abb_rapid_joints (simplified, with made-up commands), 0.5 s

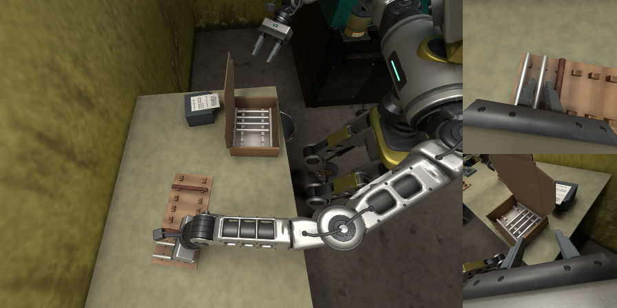R joints 76 82 -76 117 -69 43 -29, 454 -234 182, 46 64 -62, 81 -59 0, 60. L joints 72 38 -70 38 -113 50 -3, 686 445 41, 55 13 -82, -3 -98 -17, 21. Torso joints 385. Base. Camera 462 485 723, 11 -47 -88, -99 -10 -7
T_ROB_R: MoveAbsJ [75.9,81.9,-76.3,116.9,-69.1,42.7,-29.3], v10, fine, tool0;
T_ROB_R: g_MoveTo 60.2;
T_ROB_L: MoveAbsJ [72.0,38.0,-70.4,37.9,-113.4,50.2,-2.9], v10, fine, tool0;
T_ROB_L: g_MoveTo 20.9;
Set_torso [384.7];
Set_base [0.0,0.0,0.0];

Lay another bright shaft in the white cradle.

T_ROB_L: MoveAbsJ [71.2,36.9,-70.3,35.6,-112.9,48.8,-4.4], v30, fine, tool0;
Set_base [-0.2,0.0,0.0];
